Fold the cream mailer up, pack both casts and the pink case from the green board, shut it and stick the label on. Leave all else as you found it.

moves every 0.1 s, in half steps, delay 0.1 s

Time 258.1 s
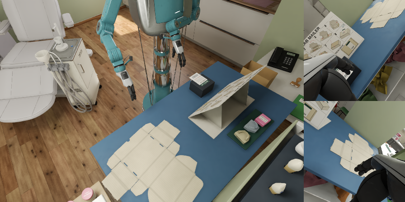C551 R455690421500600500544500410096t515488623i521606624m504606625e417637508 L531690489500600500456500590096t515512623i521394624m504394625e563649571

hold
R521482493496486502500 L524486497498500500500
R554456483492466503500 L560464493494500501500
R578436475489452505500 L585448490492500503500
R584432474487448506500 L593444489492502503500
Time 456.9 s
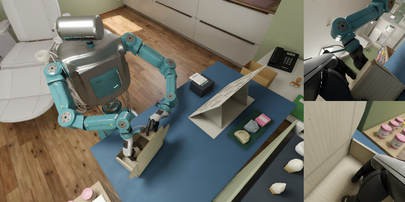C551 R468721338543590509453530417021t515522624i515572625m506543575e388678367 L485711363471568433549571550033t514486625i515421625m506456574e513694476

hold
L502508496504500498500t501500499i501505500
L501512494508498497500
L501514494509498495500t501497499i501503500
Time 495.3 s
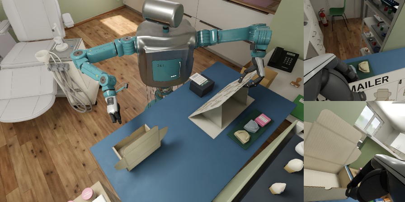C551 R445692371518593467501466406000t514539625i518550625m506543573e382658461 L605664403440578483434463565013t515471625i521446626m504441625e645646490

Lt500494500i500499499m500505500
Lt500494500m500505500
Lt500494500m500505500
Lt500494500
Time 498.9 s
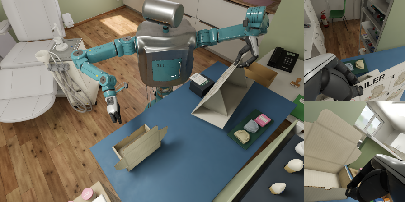C551 R445692371518593467501466406000t514539625i518550625m506543573e382658461 L594643416440578483434464565000t514460624i518448624m502449625e643638489

hold
hold
hold
Lt504472487
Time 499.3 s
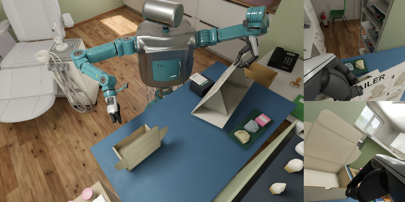C551 R445692371518593467501466406000t514539625i518550625m506543573e382658461 L594643416440578483434464565000t514460624i518448624m502449625e643638489

hold
hold
hold
hold
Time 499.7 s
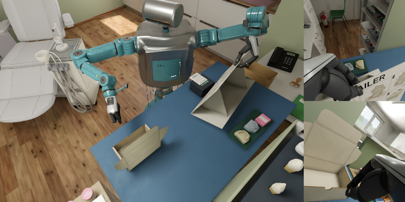C551 R445692371518593467501466406000t514539625i518550625m506543573e382658461 L594643416440578483434464565000t513461624i518448624m502449625e643638489

hold
hold
hold
hold
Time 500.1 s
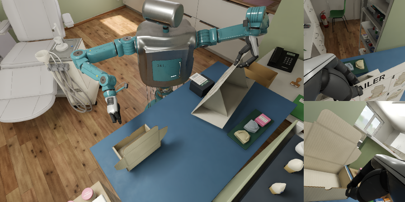C551 R445692371518593467501466406000t514539625i518550625m506543573e382658461 L594643416440578483434464565000t513461624i518448624m502449625e643638489

L511500473500506500500
L520500445500512500500
L524502433502514502500
L520500433500514502500
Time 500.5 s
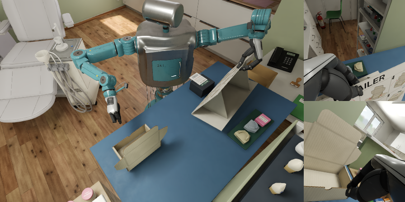C551 R445692371518593467501466406000t514539625i518550625m506543573e382658461 L597644407439578488438463569000t513461624i518449624m502449625e642637484

L510500434498512500500
L498500434498508498500
L484500431500504500500t503471486
L471498429
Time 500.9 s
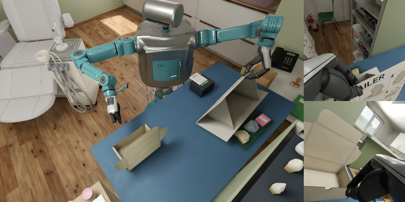C551 R445692371518593467501466406000t514539625i518550625m506543573e382658461 L598644393438578492443463574000t513461624i518449624m502449625e637633475

L465498428
L461498428
L461498428
L461498428
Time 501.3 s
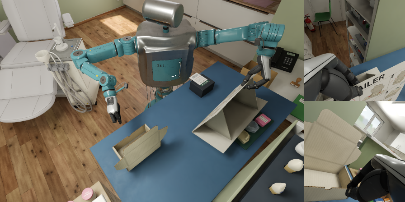C551 R445692371518593467501466406000t514539625i518550625m506543573e382658461 L590644377438578492444463574000t513461624i518449624m502449625e629629462

L461498428498496500500
L464498434
L477498458e464488470
hold
